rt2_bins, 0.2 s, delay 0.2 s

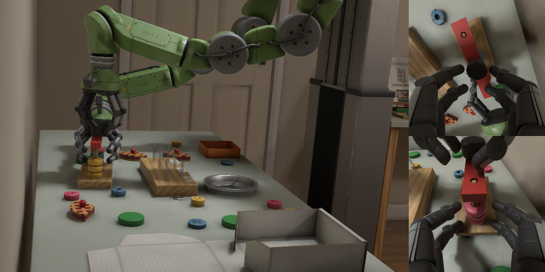R 594 -32 49, 15 84 -52, 98 -18 0, 48, tips 18 -32 146, 18 32 147, -18 32 147, -18 -32 147. L 594 19 131, 0 0 -100, 84 -53 0, 39, tips 19 27 147, 18 -28 147, -18 -22 146, -18 22 145. Base. Camera 778 1387 418, -31 -93 -21, -95 30 7

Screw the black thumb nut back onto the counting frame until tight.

0 128 128 128 128 128 128 159 128 128 128 128 128 128 128 127 127 128 128 128 134 129 128 128 128 216 176 128 128 128 128 128 128 128 128 128 128 128 128 128 128 128
